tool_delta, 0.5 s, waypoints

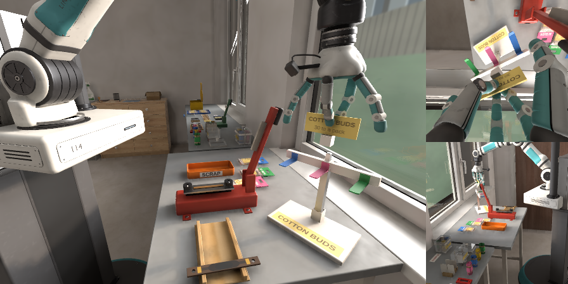R 264 98 438, 9 100 0, 70 -6 71, 1, tips 0 -7 146, 89 -29 145, 7 8 147, -6 6 149, -89 -29 145. Base. Camera 386, -1 32 95, 100 2 0

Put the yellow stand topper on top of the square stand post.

R495512512498499504499t500508496i500500500m494493494r507491493l500500500 B500500500
